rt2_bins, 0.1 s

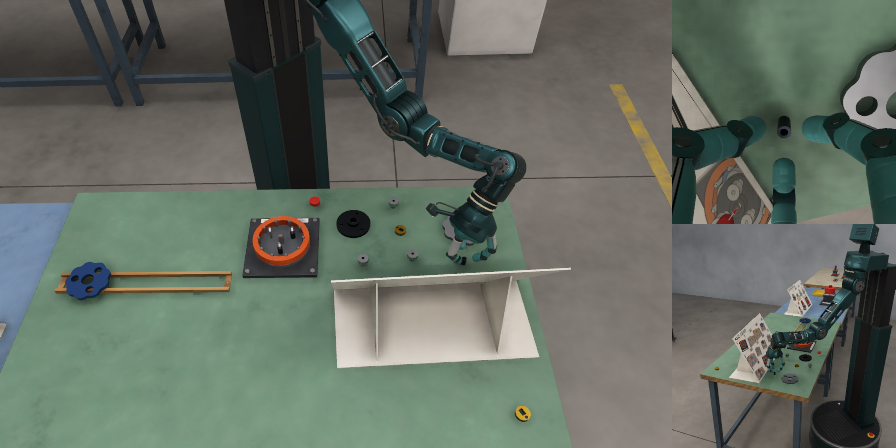R 571 -37 841, 0 0 -100, 8 100 0, 32, tips 0 -24 153, 21 12 152, -21 12 153. Base. Camera 924 -741 1859, -48 42 -77, 69 72 -4

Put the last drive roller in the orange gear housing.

0 128 128 123 128 128 128 200 128 128 128 128 128 128 128 128 128 128 128 128
